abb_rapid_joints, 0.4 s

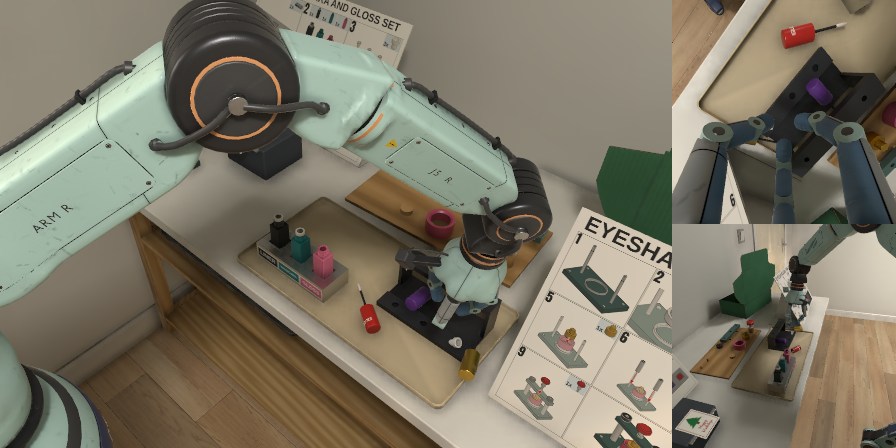R joints 26 46 77 19 56 -56, 533 -209 92, 3 24 -97, 95 31 10, 26, tips 0 -21 147, 19 11 147, -18 10 147. Torso joints 284. Base. Camera 50 -519 766, 48 55 -68, 76 -65 0
MoveAbsJ [26.2,46.1,77.1,19.5,56.5,-56.4], vmax, fine, tool0;
g_MoveTo 26.4;
Set_thumb [0.0,-21.0,146.7];
Set_index [18.9,10.6,146.6];
Set_middle [-18.2,10.4,146.7];
Set_torso [284.5];
Set_base [0.0,0.0,0.0];

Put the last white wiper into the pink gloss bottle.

MoveAbsJ [29.1,50.2,70.0,20.6,60.7,-62.8], vmax, fine, tool0;
g_MoveTo 27.1;
Set_thumb [0.0,-21.1,146.7];
Set_index [18.9,10.5,147.0];
Set_middle [-19.0,10.5,147.2];
Set_base [-0.1,0.1,0.0];
